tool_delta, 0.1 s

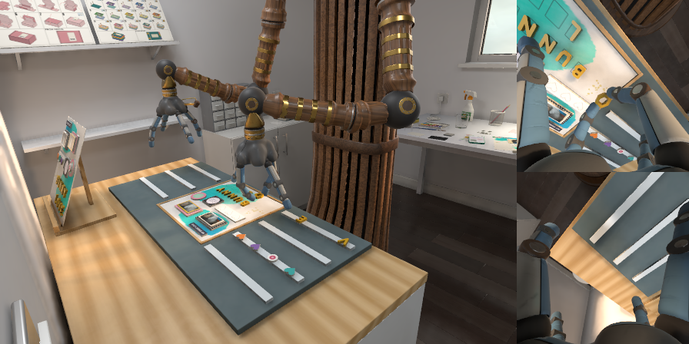R -374 350 1355, 0 100 0, -79 0 -61, 195, tips 0 -110 179, 146 0 158, 0 109 178, -146 0 158. L -25 428 918, 0 100 0, 79 0 61, 27, tips 0 24 178, 135 0 166, 0 -23 179, -136 0 166. Base. Camera 505, -2 36 93, 100 6 0

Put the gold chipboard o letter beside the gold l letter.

R500500500t500500500i499500500r500500500 L547513500500500500485t500498499i504500496m500504498r500500500 B500500500
